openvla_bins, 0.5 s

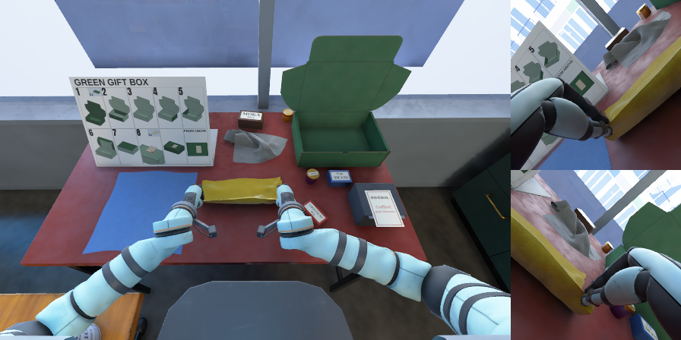R 76 88 689, 0 26 96, -1 -96 26, 0, tips 12 34 106, 14 44 106, 5 38 53. L -164 88 687, 1 27 96, 0 96 -27, 0, tips 13 -32 106, 16 -42 105, 6 -38 53. Base. Head 0 52. Camera 1464, 0 -58 -81

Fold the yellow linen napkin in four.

128 161 130 151 128 128 2 128 128 128 128 128 128 128 128 128 128 161 130 150 127 128 0 128 128 128 128 128 128 128 128 128 128 128 128 128 128
